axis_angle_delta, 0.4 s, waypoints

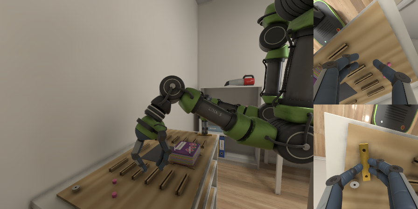R 431 -307 29, -2 7 -100, -29 95 8, 11, tips 0 -15 144, 12 13 146, -12 13 146. L 458 377 124, -1 0 -100, 66 75 -1, 32, tips 0 25 145, 12 -24 147, -12 -24 147. Base. Camera 241 731 357, 48 -87 -11, -88 -48 -3

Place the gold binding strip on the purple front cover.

right position: 0.0 0.0 0.1; rotation: 0.65 0.75 -0.13 0.1; gripper: 0.0; thumb: 0.0 0.6 -0.1; index: 0.0 -0.4 -0.1; middle: 0.0 -0.5 -0.1
left position: 0.0 0.0 0.0; gripper: 3.2; thumb: 0.0 -0.1 0.0; index: 0.0 0.0 0.0; middle: 0.0 0.0 0.0
base: 0.0 0.0 0.0
